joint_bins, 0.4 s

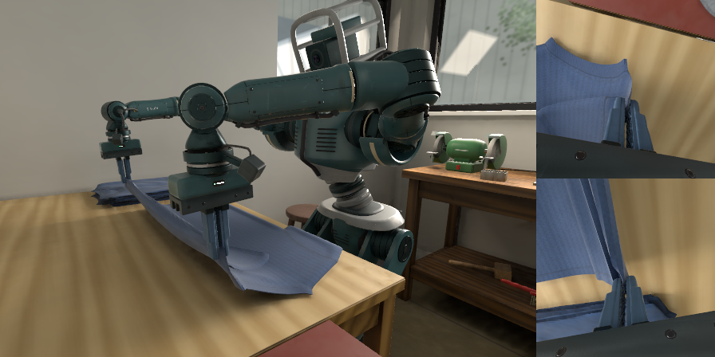R joints 107 40 -119 56 -68 88 -79, 569 -371 912, -9 0 -100, 100 2 -9, 4. L joints 108 35 -118 68 -67 85 -61, 560 271 909, -8 0 -100, 100 2 -8, 5. Torso joints 307. Base. Camera 750 673 1101, -56 -81 -19, -82 57 1

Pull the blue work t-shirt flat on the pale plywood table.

129 129 128 130 128 128 129 15 129 129 128 130 128 128 129 15 128 189 129 128
